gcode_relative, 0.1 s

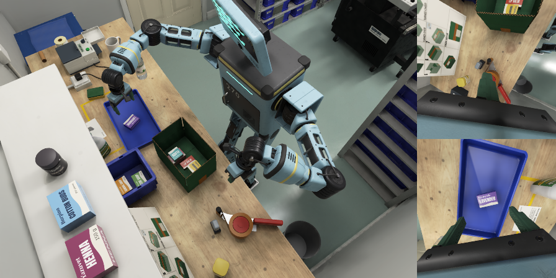R 523 -380 180, 0 1 -100, 96 28 0, 97. L 405 298 308, 34 -9 -94, -94 0 -34, 0. Base. Camera 722 586 1398, -29 -39 -87, -78 63 -2

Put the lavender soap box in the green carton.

T1 G91 G1 X0.9 Y0.2 Z-28.3 A0.3 B0.2 C0.1 S97.4
